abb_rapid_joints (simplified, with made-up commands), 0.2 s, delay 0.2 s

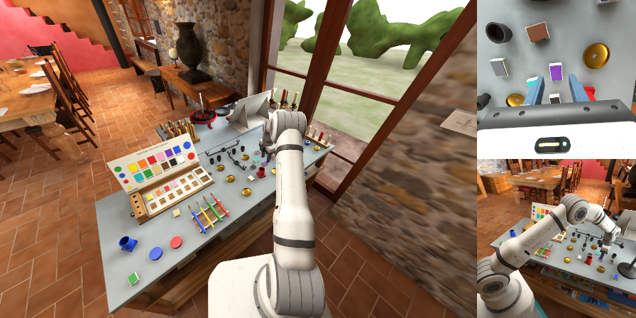R joints 12 54 73 -1 52 -121, 708 -140 60, 0 -1 -100, -94 -34 0, 44. Torso joints 448. Base. Camera 5 138 745, 72 -11 -68, -15 -99 0
MoveAbsJ [12.1,54.5,73.4,-0.5,52.2,-121.4], v10, fine, tool0;
g_MoveTo 43.8;
Set_torso [448.4];
Set_base [0.0,0.0,0.0];

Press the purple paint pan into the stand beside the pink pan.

MoveAbsJ [12.0,57.6,72.9,-0.5,49.4,-121.2], v100, fine, tool0;
